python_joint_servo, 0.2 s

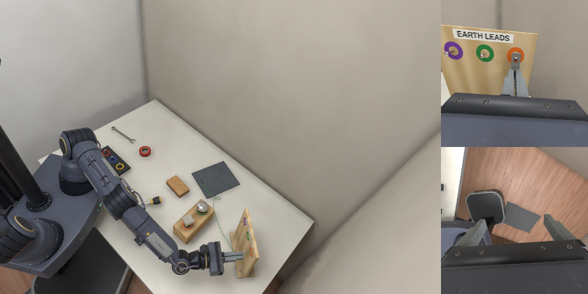R joints 28 -9 5 96 -18 84 -23, 303 -416 1194, 0 0 -100, 0 -100 0, 110. L joints -37 99 -39 42 -98 51 -41, 779 -12 962, 94 34 1, 34 -94 0, 2. Torso joints 576. Base. Camera 642 -442 2021, -3 67 -75, 97 20 14
right.servo_j([0.490, -0.151, 0.082, 1.680, -0.309, 1.474, -0.399])
right.gripper.move(0.110)
left.servo_j([-0.641, 1.735, -0.683, 0.735, -1.702, 0.887, -0.717])
left.gripper.move(0.002)
torso.move(0.576)
base.move(0.000, 0.000, 0.000)

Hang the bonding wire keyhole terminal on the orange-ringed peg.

left.servo_j([-0.633, 1.738, -0.683, 0.722, -1.701, 0.884, -0.724])
left.gripper.move(0.000)
